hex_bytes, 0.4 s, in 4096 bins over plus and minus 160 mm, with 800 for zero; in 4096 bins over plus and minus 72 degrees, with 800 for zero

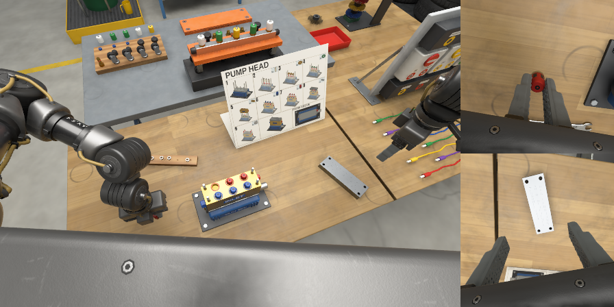R 436 498 303, 0 100 1, -76 1 -65, 76. L -227 657 162, 1 100 1, 96 -1 28, 16. Base. Head 3 60. Camera 750, 0 87 50, 100 0 0

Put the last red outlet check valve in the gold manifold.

8008008008008008004F483EBC949080280068FFF5800800800800800
